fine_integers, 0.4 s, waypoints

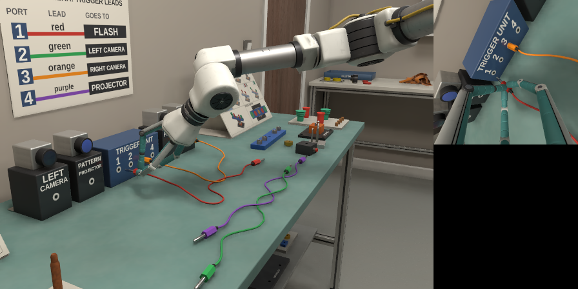R 727 49 53, 66 22 -71, -68 -22 -70, 2, tips 0 -3 194, 9 2 198, -10 2 198. Base. Camera -27 539 371, 68 -67 -28, -70 -71 0
72705,4888,5326,-19846,14380,-5856,233,0,-306,19424,925,158,19789,-1004,209,19756,0,0,0

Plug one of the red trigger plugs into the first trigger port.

73440,5083,4834,-19780,14453,-5951,2286,0,927,18940,-1976,-1125,18260,1804,-1057,18330,3,-2,5
